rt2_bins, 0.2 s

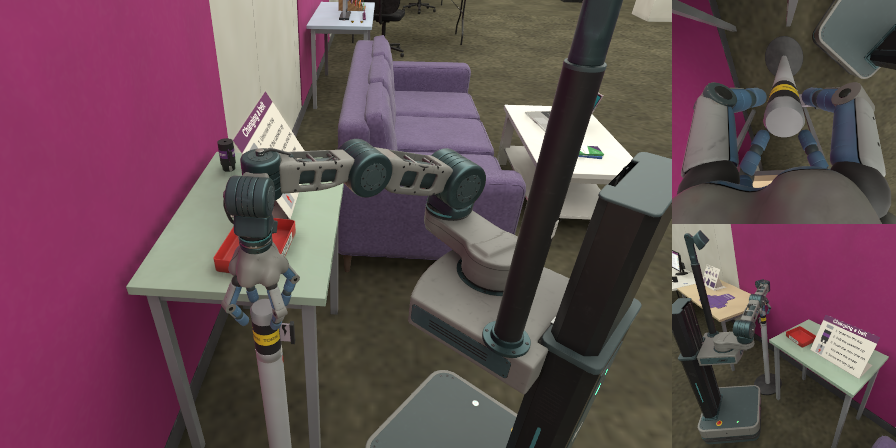R 321 451 153, 0 0 -100, -98 18 0, 69, tips 0 -44 158, 45 0 157, 0 44 158, -44 0 158. Base. Camera -269 854 833, 57 -59 -56, -72 -69 0

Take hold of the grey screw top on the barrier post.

0 128 128 128 127 128 37 144 128 128 128 128 128 128 128 128 128 128 128 128 128 128 128
